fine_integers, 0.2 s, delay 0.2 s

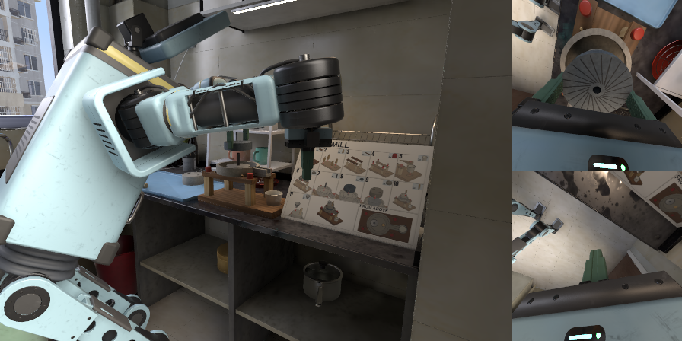R 433 -354 201, 1 -1 -100, 85 -52 1, 0. L 533 91 233, 1 0 -100, 92 39 1, 101. Base. Camera -155 -873 363, 62 76 -19, 78 -63 1
43318,-35378,20071,27325,15280,111,0,53343,9110,23346,17323,26086,59,10129,0,0,0

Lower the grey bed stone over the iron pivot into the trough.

43283,-35371,20061,27326,15278,113,10,53138,9065,22279,17485,26084,72,9129,-2,11,-1
